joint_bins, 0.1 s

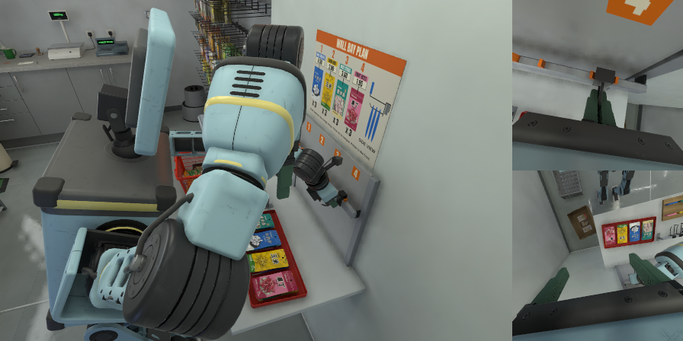R joints 168 42 -101 92 -44 116 -124, 352 -242 1372, 0 1 -100, 0 100 1, 110. L joints 105 -5 -76 61 50 -86 -116, 638 -70 1058, 54 0 -84, 1 -100 0, 3. Torso joints 463. Base. Camera 207 -622 1674, 24 77 -59, 96 -29 0

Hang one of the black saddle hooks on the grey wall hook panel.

128 128 128 128 128 128 128 255 127 128 127 128 127 129 128 0 128 128 128 128
